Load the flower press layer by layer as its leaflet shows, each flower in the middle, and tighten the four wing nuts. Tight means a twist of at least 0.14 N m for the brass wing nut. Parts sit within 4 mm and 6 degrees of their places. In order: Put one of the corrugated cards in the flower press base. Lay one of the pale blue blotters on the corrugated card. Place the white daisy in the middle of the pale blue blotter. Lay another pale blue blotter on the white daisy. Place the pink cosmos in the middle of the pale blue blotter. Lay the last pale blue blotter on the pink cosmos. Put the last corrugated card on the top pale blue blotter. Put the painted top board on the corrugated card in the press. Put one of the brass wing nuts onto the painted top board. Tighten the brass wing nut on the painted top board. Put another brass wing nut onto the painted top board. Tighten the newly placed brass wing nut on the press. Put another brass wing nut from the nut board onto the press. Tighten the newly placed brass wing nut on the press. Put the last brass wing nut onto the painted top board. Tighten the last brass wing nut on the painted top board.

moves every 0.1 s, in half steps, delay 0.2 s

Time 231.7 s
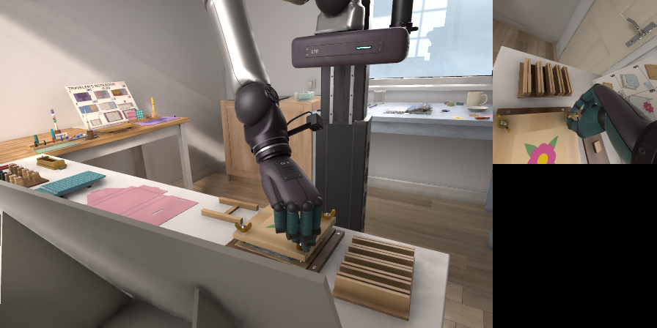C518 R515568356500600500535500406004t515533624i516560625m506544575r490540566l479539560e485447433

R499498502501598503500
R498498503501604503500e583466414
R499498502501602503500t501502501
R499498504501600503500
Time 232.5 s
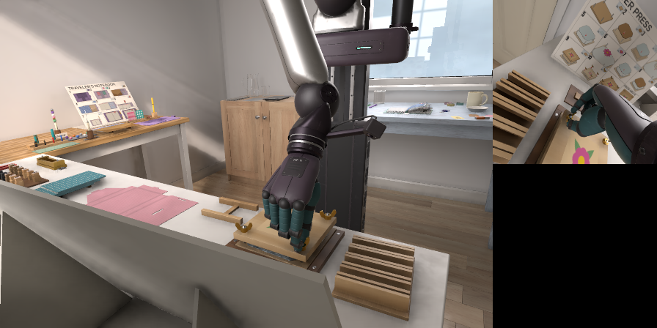C518 R515568356501600499440500420005t513532625i516561626m506544575r490540566l479539560e506437410

R501500503502556501500t504504499i499499500e524518478
R501500503502552501500t506504499
R501500503500550500500t507505499
R501500503500548500500t509505499
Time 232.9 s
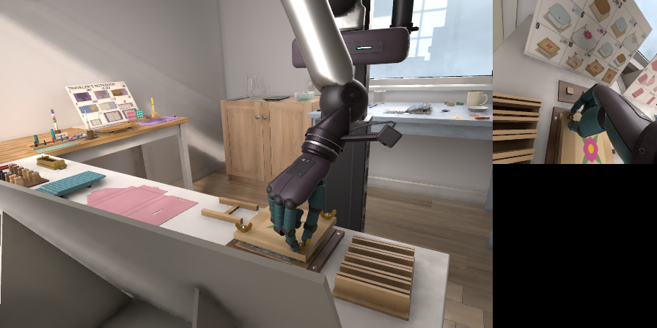C518 R515568356500600500413500451005t510532625i516561626m506544575r490540566l479539560e512439404

R501498503500540500500t510505499
R501500503502530501500t511505499i499498499
R501500503502522501500t512506499
R501500503500518500500t513506499
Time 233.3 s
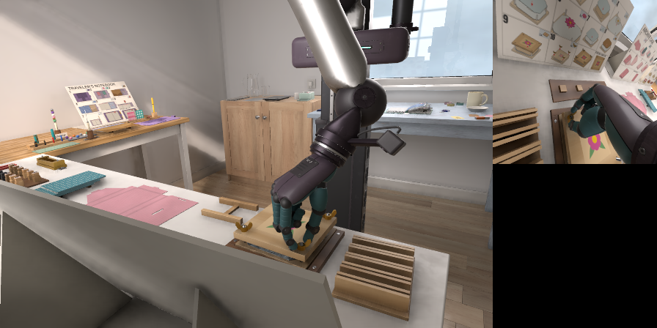C518 R515568356500600500403500474005t510532624i516561626m506544575r490540566l479539560e514441402

R501498503500498500500t514506499
R499498502500494500500t516506498
Rt517507498i498497499
Rt517507498
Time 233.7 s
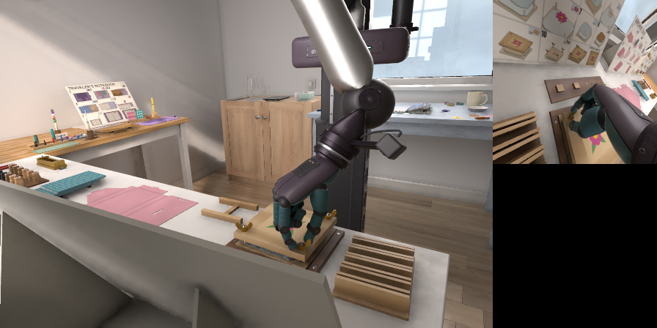C518 R515568356500600500402500481005t509532624i516561626m506544575r490540566l479539560e514442402

Rt518507498
Rt519508498
R501498503500494500500t520508498i499497499
R501498503500482500500t521509498
R499498502500460500500t521509498
